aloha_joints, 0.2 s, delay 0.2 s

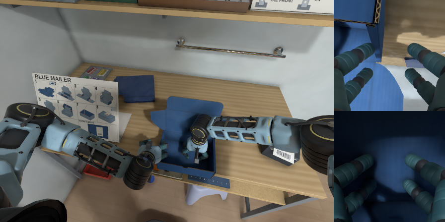R joints 82 11 -121 78 88 -57 -22, 450 -31 847, 0 0 -100, -5 100 0, 36, tips 19 -26 131, 19 26 131, -19 26 131, -19 -26 131. L joints 66 45 -116 130 0 -84 26, 410 136 925, 74 4 -68, -11 99 -7, 38, tips 19 29 131, 19 -25 131, -19 -30 131, -19 29 131. Torso joints 799. Base. Camera 126 18 1496, 64 16 -75, 24 -97 0
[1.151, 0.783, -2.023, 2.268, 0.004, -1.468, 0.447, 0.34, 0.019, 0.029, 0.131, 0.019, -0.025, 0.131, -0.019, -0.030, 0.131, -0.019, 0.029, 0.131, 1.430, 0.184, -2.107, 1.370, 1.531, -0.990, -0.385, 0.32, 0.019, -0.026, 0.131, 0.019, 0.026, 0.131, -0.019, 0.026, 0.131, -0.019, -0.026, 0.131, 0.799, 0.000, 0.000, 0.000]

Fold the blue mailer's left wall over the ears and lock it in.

[1.342, 0.807, -1.800, 2.090, 0.970, -1.268, -0.097, 0.32, 0.019, 0.029, 0.130, 0.019, -0.024, 0.130, -0.019, -0.030, 0.132, -0.019, 0.029, 0.131, 1.413, 0.180, -2.114, 1.351, 1.526, -0.979, -0.394, 0.18, 0.019, -0.020, 0.130, 0.019, 0.017, 0.129, -0.019, 0.017, 0.129, -0.019, -0.016, 0.129, 0.798, 0.000, 0.000, 0.000]
